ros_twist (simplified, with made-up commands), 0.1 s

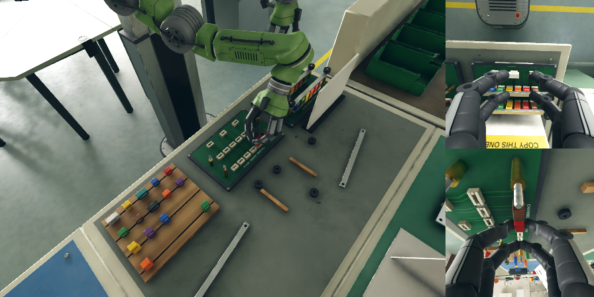R 550 -149 924, 1 -53 -85, 100 -1 2, 9, tips 18 -12 147, 18 13 147, -18 6 144, -18 -5 144. L 408 150 1013, 0 0 -100, 0 100 0, 32, tips 18 24 147, 18 -24 147, -18 -24 147, -18 24 147. Base. Camera 799 -498 1492, -43 37 -82, 72 69 -7

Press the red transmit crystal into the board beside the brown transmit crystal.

right_twist: {linear: {x: 0.000, y: -0.002, z: 0.007}, angular: {x: 0.00, y: 0.00, z: 0.00}}
right_gripper: {position: 0.010}
right_thumb: {thumb_x: 0.000, thumb_y: -0.011, thumb_z: 0.003}
right_index: {index_x: 0.000, index_y: 0.000, index_z: 0.000}
right_middle: {middle_x: 0.000, middle_y: 0.000, middle_z: 0.000}
right_ring: {ring_x: 0.000, ring_y: 0.000, ring_z: 0.000}
left_twist: {linear: {x: 0.000, y: 0.000, z: 0.000}, angular: {x: 0.00, y: 0.00, z: 0.00}}
left_gripper: {position: 0.031}
left_thumb: {thumb_x: 0.000, thumb_y: 0.000, thumb_z: 0.000}
left_index: {index_x: 0.000, index_y: 0.000, index_z: 0.000}
left_middle: {middle_x: 0.000, middle_y: 0.000, middle_z: 0.000}
left_ring: {ring_x: 0.000, ring_y: 0.000, ring_z: 0.000}
cmd_vel: {linear: {x: 0.000, y: 0.000}, angular: {z: 0.00}}
